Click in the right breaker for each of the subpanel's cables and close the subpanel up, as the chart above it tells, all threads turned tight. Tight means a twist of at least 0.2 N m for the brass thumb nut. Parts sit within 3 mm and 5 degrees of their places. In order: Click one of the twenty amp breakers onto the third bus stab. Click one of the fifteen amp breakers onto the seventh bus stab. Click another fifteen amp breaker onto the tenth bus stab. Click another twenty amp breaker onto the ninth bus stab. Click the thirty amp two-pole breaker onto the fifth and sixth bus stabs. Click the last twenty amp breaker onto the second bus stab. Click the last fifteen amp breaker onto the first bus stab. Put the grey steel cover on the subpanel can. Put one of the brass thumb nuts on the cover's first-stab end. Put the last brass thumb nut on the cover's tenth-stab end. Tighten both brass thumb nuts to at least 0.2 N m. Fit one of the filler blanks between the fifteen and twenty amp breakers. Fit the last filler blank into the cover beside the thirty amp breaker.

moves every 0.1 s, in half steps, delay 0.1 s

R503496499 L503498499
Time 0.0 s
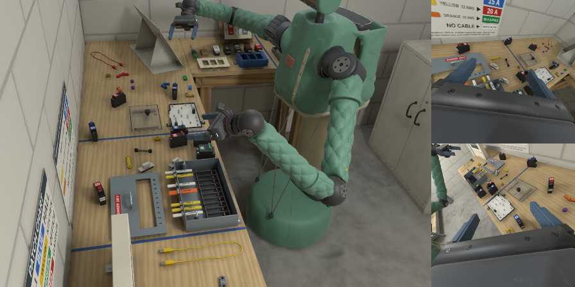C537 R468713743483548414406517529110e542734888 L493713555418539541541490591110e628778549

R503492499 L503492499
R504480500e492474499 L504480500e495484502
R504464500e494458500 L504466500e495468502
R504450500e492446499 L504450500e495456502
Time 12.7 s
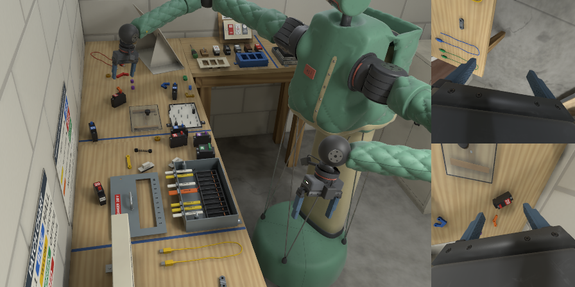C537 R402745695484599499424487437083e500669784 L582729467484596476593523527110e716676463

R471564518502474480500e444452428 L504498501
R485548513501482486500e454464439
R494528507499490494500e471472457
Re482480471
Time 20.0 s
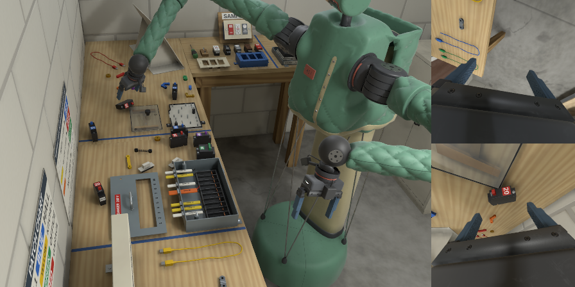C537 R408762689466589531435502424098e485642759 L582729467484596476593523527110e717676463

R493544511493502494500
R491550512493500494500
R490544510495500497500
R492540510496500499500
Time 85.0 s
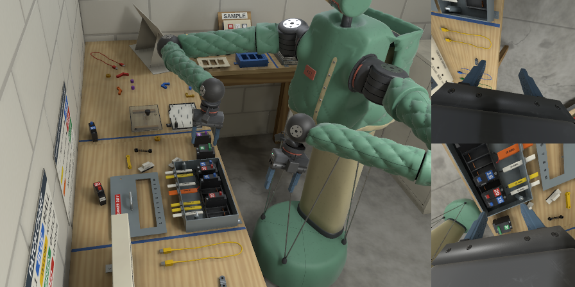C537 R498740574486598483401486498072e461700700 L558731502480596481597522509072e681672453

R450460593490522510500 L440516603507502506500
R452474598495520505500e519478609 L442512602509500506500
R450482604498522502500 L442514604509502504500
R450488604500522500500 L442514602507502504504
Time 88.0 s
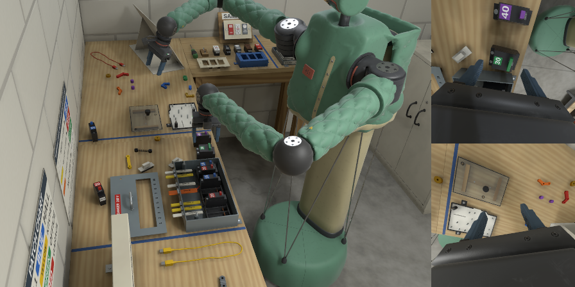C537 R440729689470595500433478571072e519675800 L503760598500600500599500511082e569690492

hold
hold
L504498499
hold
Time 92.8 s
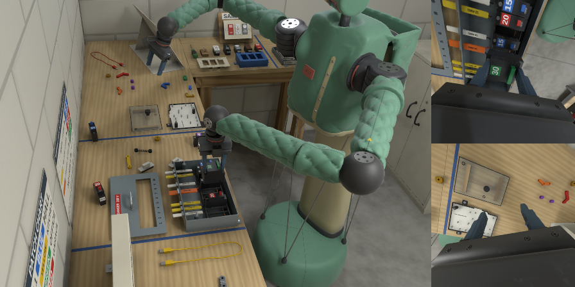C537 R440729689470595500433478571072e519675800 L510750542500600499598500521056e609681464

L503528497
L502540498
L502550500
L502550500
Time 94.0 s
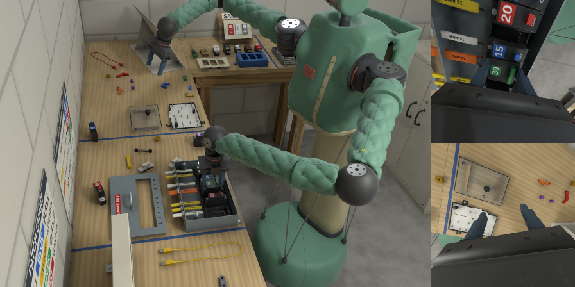C537 R441728689469595500433478571072e519675800 L510770542500600500598500520056e608691465

Le492522506
hold
hold
hold
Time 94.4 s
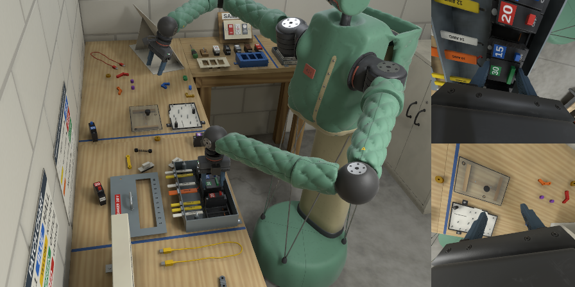C537 R441729689470595500433478571072e518675799 L510770542500600500598500520056e608692465

L502512498
L502504498
L502498498
L502492498
hold
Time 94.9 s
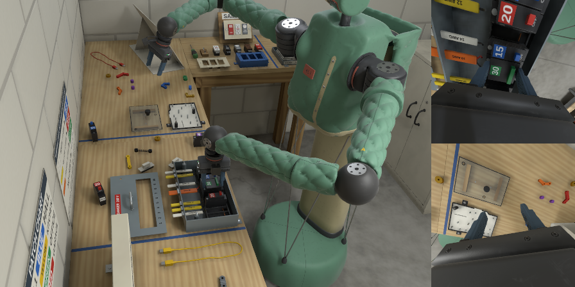C537 R440729689470595500433478571072e518676799 L510770542500600500598500520056e608692465

hold
L502494498500500500517
L502496498
hold
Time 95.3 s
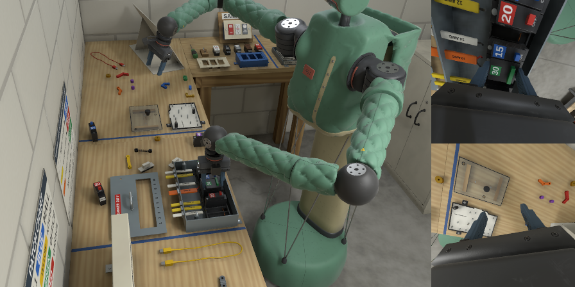C537 R440728689470595500433478571072e519675800 L510770542500600500598500520056e608692465

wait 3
L504498501
hold
L504500501
hold
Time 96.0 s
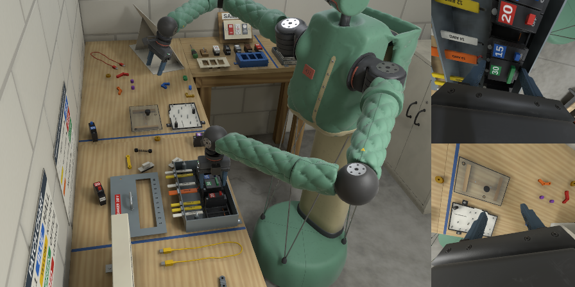C537 R440729689470595500433478571072e519675800 L510770542500600500598500520073e608691465

hold
L502498500
hold
R502498492 L502494500
R498500481 L502486500
R493502457500502500500 L502468498
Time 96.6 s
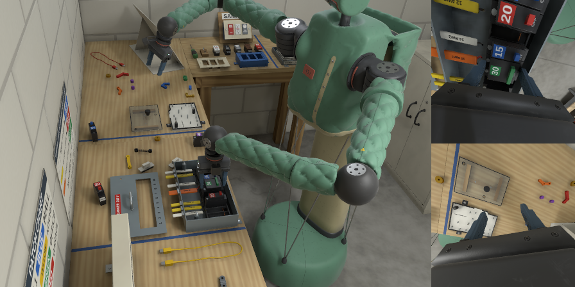C537 R440729688470595500433478571072e518675799 L510770542500600500598500520073e608691465

R488504434498504500500 L505448497500498502500
R483506410496504501500 L508428492499496506500
R480508399494504501500 L514414483497492514500e525456487
R481510391491504502500 L525408469494488519500
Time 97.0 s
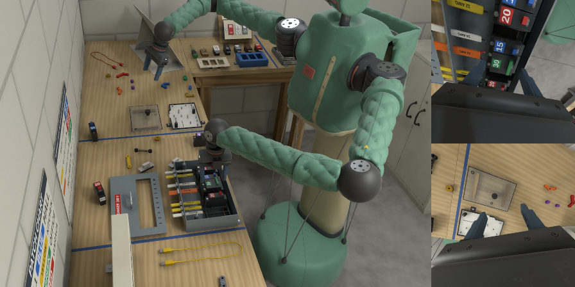C537 R437731673470595499435480573072e503681787 L511758541497600499597503522073e612684462

R481508391489504502500 L539414455492488525500
R480508389489504502500e421526413 L552424442490486526500
R480506389489504502500e426528410 L561440430490486525500
R478508388491504502500e429528406 L568456425492486519500
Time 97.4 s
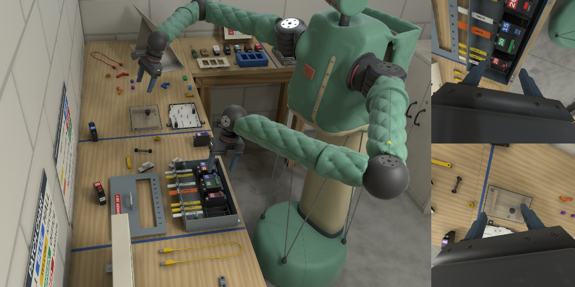C537 R432733653469595494437484576072e492685776 L517743533482598493594519529073e626678458

R477512390492504500500 L571468422493486511500
R477510390492504500503 L575476420495486505500
R479510393492504500500 L578484419498486502500e605494491
R479510391492504500503 L580486417498486500500
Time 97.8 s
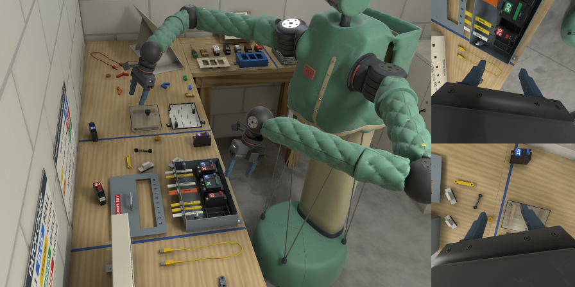C537 R427735630469594489439489579075e479690758 L531736517474596486588529537073e650676453

R479508391494504501500 L582486418498486498500
R479508391493504503500e455518392 L582488418498486498500
R479510391491504502500 L582490418498486498500
R477510390492504500504 L579488419498486498500
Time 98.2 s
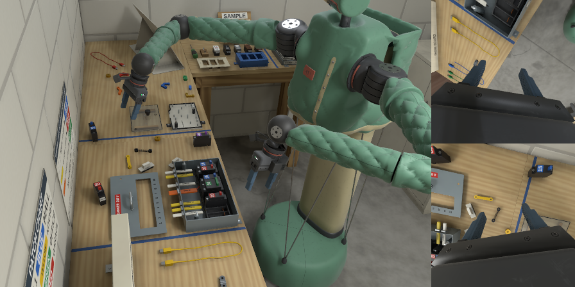C537 R422738607469594486442493581078e469695738 L548734499476596482584529546073e674675453

R477510390492504500500 L579488419497486497500
R477508392492504500500 L579488421497486497500
R478510395494504501500 L579488421497486495500e580500520
R479510393494504501500 L579488419497484495500e577500521
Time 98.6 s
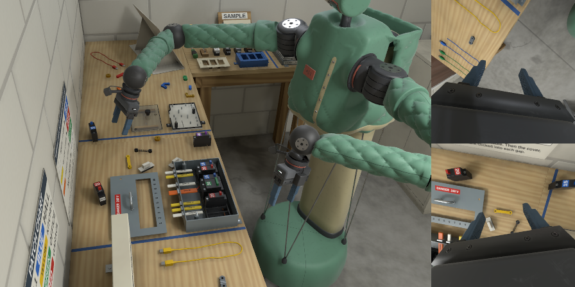C537 R417741582469593481444498583082e462700712 L566732480480596478579529554073e701676457

R478510395494504499500 L577486421497484497500e570500524
R476514396495504497500 L576486425496486499500
R478516399499504496500 L569488431498488500500
R479522401503504495500 L555490445498490500500
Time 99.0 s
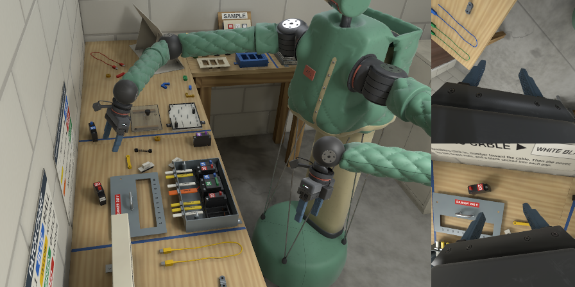C537 R413744562470593479447501584082e461702696 L580730465484596475574528561073e715677462

R479530403506506491500 L539492464
R480540414508506492500 L520492482500496502500
R485548431508506492500 L507494495
R490546453505504495500
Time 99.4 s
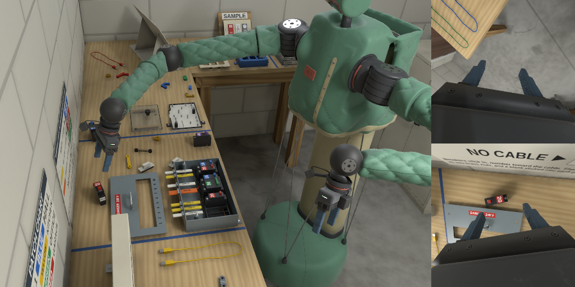C537 R408751541475595484450501587082e462704671 L589729456485595474571529565073e724678466

R493536476
R498522491500502500500
R500506500
L502496502
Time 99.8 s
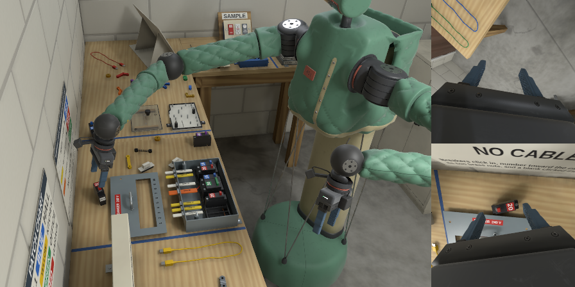C537 R407759534477597488452500588082e464706660 L589729456485595474570529565073e724678467

hold
hold
hold
hold
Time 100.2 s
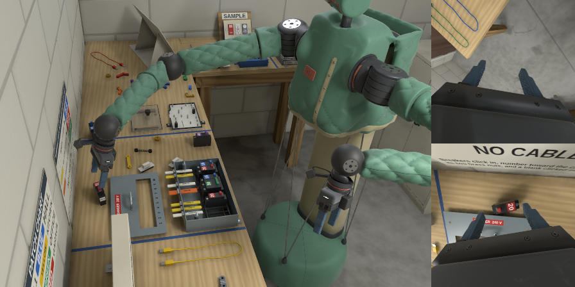C537 R407759533477597488452500588082e464706660 L589729456485595474570529565073e724678467

R498496508 L499496506
R498498510 L497494505
R498498508 L497494505
hold
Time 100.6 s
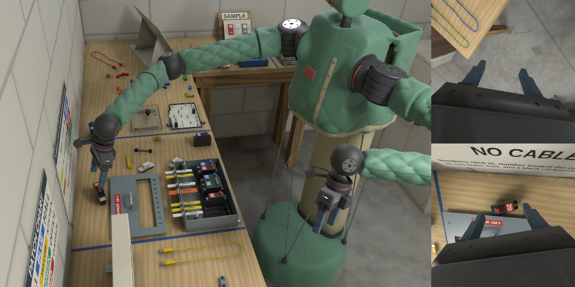C537 R406760534477597488452500588082e464706661 L588729456485595474570529565073e724678466

hold
R500504502
R500514502500500500497
R500526502
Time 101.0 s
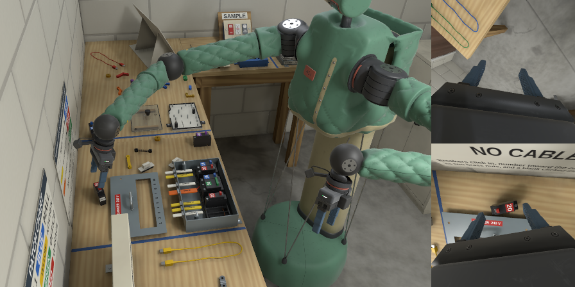C537 R406760534477597488452500588082e464707660 L588729456485595474570529565073e724678466

R500534500
R502538502
R502536502
R499524504500500500495
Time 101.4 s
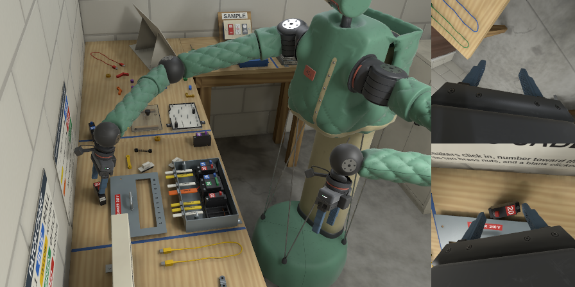C537 R406769534477597488452500588079e465711660 L588729456485595474570529565073e724678466

R500514502
R501506504
hold
hold
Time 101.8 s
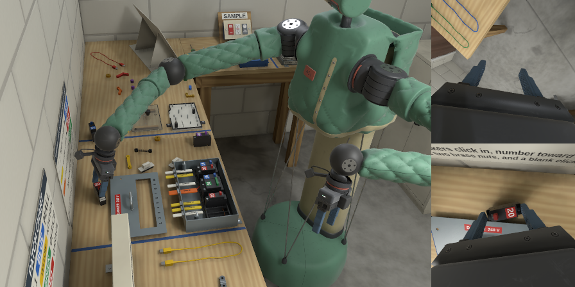C537 R406771534477597488452500588074e465712659 L588729456485595474570529565073e724678466

R500496502498500500473
hold
hold
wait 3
R502488502
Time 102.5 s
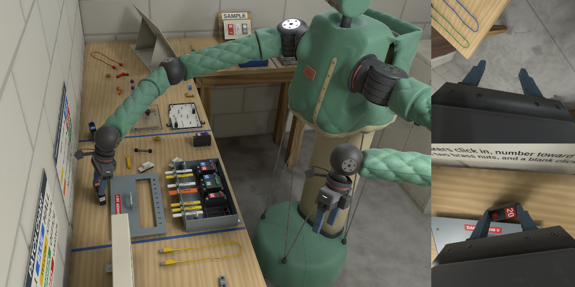C537 R406771534477597487452500588055e465712659 L588729456485595474570529565073e724678466

R502474502
R503450503500496500500
R510430502502490502500
R523412499499482506500
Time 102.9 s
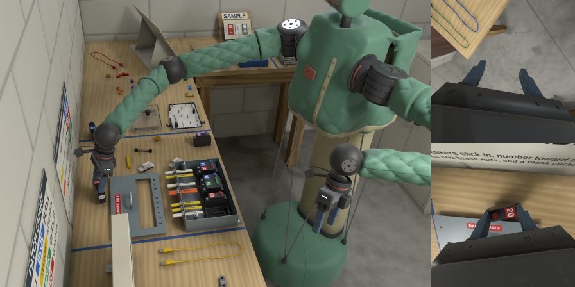C537 R406767534478597487451500587055e465710660 L588729456485595474570529565073e724678466

R540406495496476509500
R563414492495470511500
R583430488495466513500
R600454485495466511500e497488516
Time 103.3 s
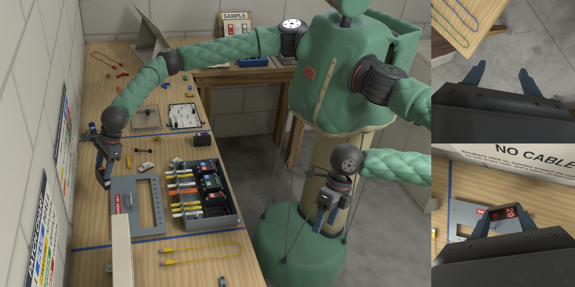C537 R416748532473594480435497576055e462702667 L588729456485595474570529565073e724678466

R605466487498466510500
R614478485500466508500
R616490487503466505500
R618496487505466503500
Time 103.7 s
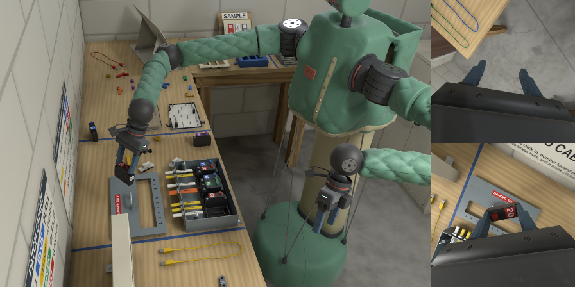C537 R436742529472592473421493560055e461700670 L588729456485595474570529565073e724677466

R620496488507466504500
R622498486507464504500
R618498487507466504500
R618498487508466502500
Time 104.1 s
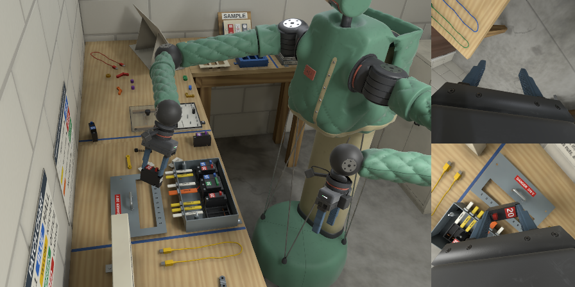C537 R463742525476593471407488536055e462700666 L588729456485595474570529565073e723677466

R620498488507466497500
R615500489508466492500
R615502489507466487500
R608504491507466485500e512512456
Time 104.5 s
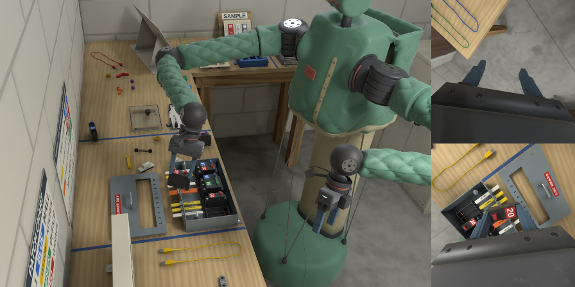C537 R487742522486595472401489511055e463701659 L588729456485595474570529565073e723677466

R607508491505466485500e512512457
R596516493505468487500e513518458
R583522494504472491500e515526460
R562522495501478494500
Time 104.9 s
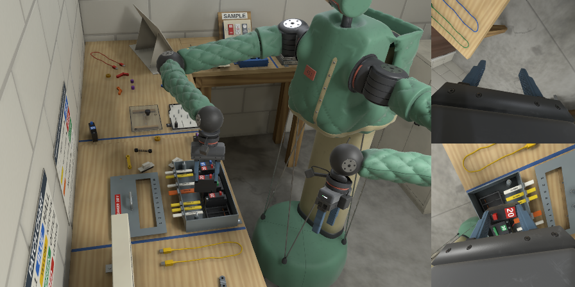C537 R506744520500596473400497490055e465703654 L588729456485595474570529565073e723678466

R539518499500486498500
R518510502
R505502503500498500500
hold
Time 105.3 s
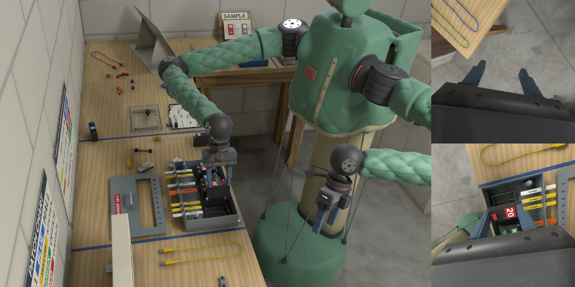C537 R515749519505597475402500479055e466706650 L588729456485595474570529565073e723678466

hold
R500504502
R500514502
R502530502498500500500
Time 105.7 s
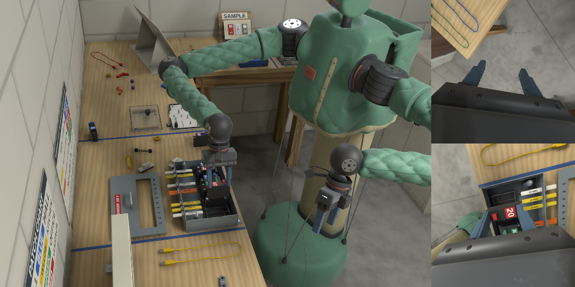C537 R515750519505597475402500479055e466707650 L588729456485595474570529565073e723678466

R499540504
R499548504
R499552504
R502546502
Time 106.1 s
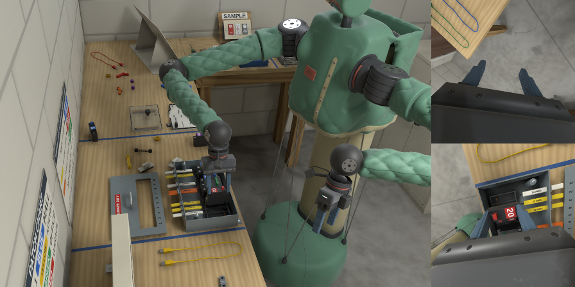C537 R515759519505596474402500479055e467713652 L588729456485595474570529565073e723678466

R501536504
R501522504
R501510504
R502500502
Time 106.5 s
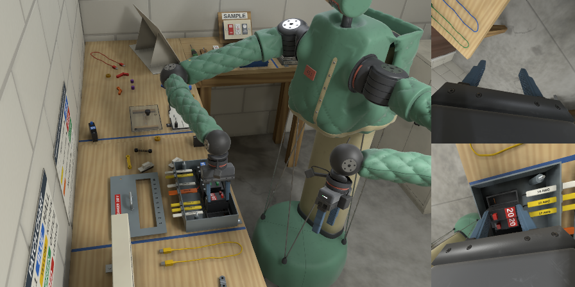C537 R515767519505597474402500479055e468715652 L588729456485595474570529565073e723678466

R502498502
hold
hold
R500502502
R500508502
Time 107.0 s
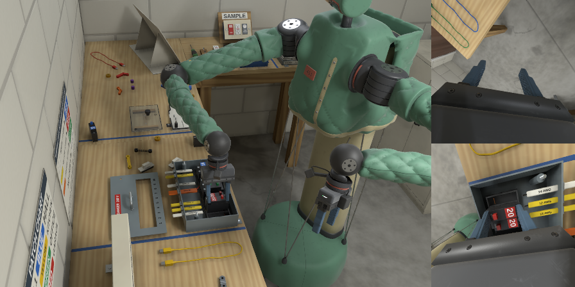C537 R515767519505596474402500479055e468716652 L588729456485595474570529565073e723678466

R502512502
R501514504
R501520504
R500524502
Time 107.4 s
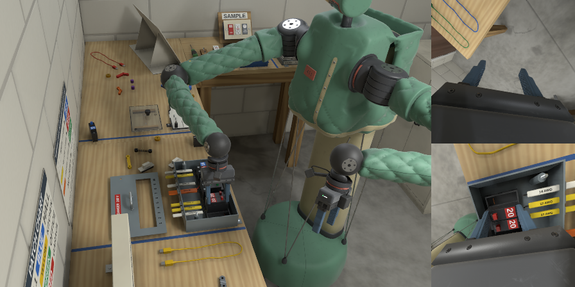C537 R515769519505596474402499479055e468717653 L588728456485595474570529565073e723677466

R500524502
hold
hold
hold
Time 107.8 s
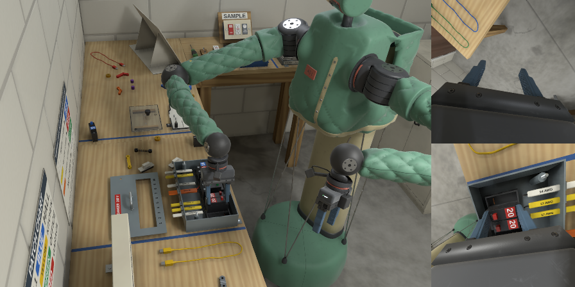C537 R515769519505596474402500479055e468717652 L588729456485595474570529565073e723677466

R500514502
R502504502
R502498502
R502494502
R500492502
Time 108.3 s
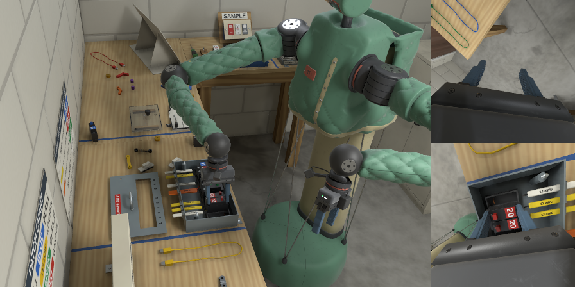C537 R515769519505596474402500479055e468717652 L588729456485595474570529565073e723678466

hold
hold
hold
R500494502500500500517
R500496502
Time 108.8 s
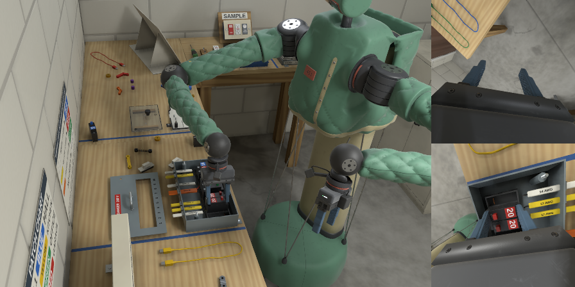C537 R515769519505596474402500479055e468717652 L588729456485595474570529565073e723678466

hold
hold
hold
R501498504
hold
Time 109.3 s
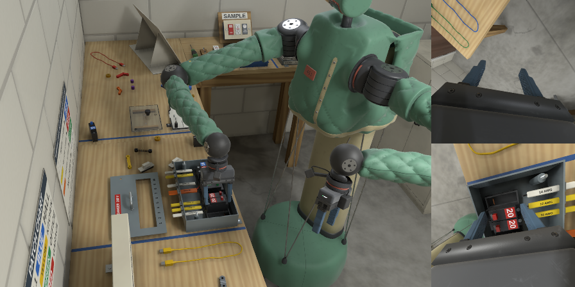C537 R515769519505596474402500479072e468717652 L588729456485595474570529565073e723678466

hold
R502498502
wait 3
R500488502
R499476504
R494456507500496502500
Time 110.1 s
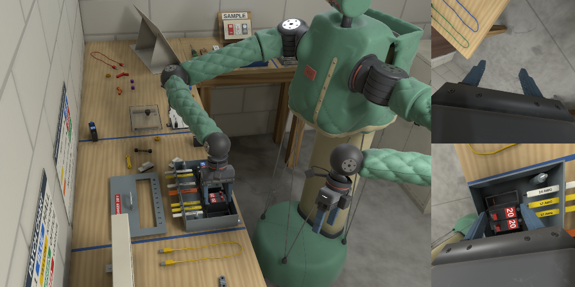C537 R515768519505596474402500479072e468717652 L588729456485595474570529565073e723678466

R487438513499490506500
R470426524497484514500
R454430539498480520500
R435442553498478526500
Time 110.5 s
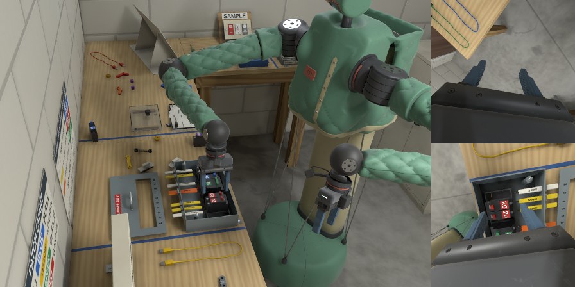C537 R509754523500596473405491469072e465707657 L588729456485595474570529565073e723678466

R423456563499476531500
R415472567501474531500
R411480570504474530500e485460566
R410490574507474524500e489466569
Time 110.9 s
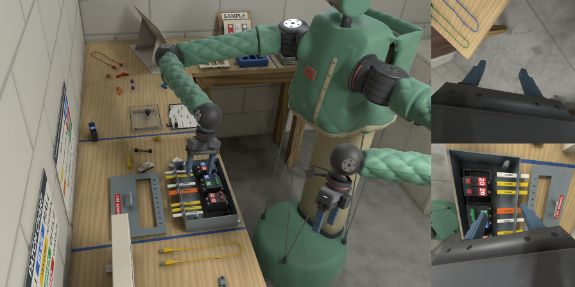C537 R495748535486595472415474455072e461700668 L588729456485595474570529565073e723678466

R407494576510472521500e490468574
R411498576511472517500
R409496576511472515503
R412496575511472513500
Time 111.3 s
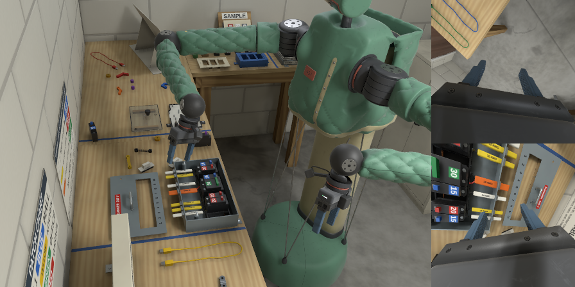C537 R475747550478594474430466437072e459692685 L588729456485595474570529565073e723678466

R412498575511472513504
R412496575511472513500
R412496575512472511500e505480561
R409498578512472511500
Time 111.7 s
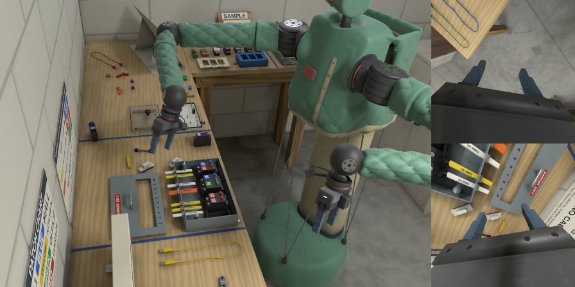C537 R455747566474594478449467420076e460688705 L588729456485595474570529565073e723678466

R409498578514472511504
R409498576514472511500
R409498576514472511500
R411498578514472511500e510490545
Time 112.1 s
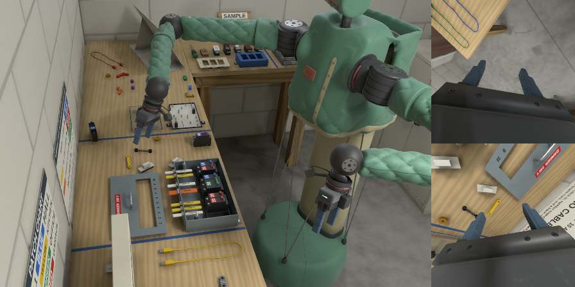C537 R436747582471594481469472409080e462685719 L588729456485595474570529565073e723678466

R411496576512472511500e511486543
R412496575512472511500
R412498575514472509500
R412498575515472507500
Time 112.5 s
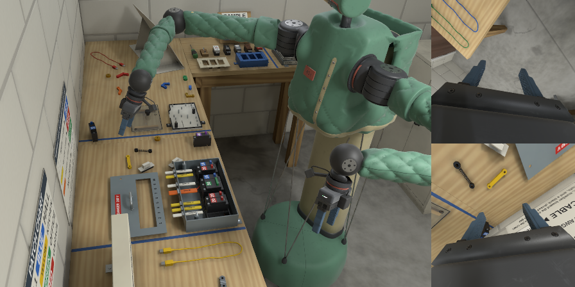C537 R420747595468593483488478403080e464683727 L588729456485595474570529565073e724678466

R411498576515472505500
R416500575516472500500
R422502573518474494500e500494500
R427504568518474485500e495490487
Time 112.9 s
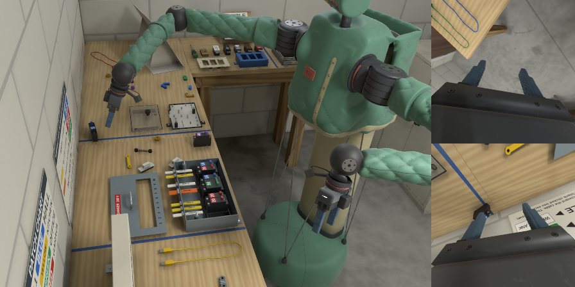C537 R401748610470595488508490401080e467682734 L588729456485595474570529565073e724678466

R437508560517476479500
R442516559518476475500
R449524554516476475500
R454534549512478476500
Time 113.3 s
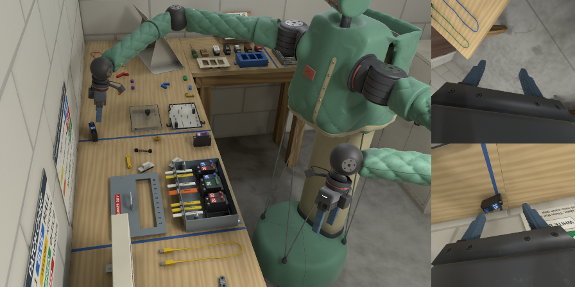C537 R388751623486599495525499403080e466681731 L588729456485595474570529565073e724678466

R463540539508480481500
R475538529505484487500
R488528518504488493500
R496512507
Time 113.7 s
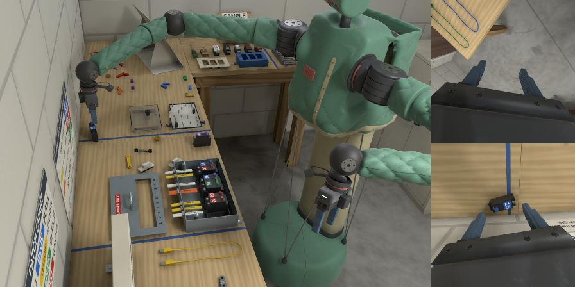C537 R381759630500600500538500407080e464684726 L588729456485595474570529565073e724678466

R500502502
hold
hold
hold
hold
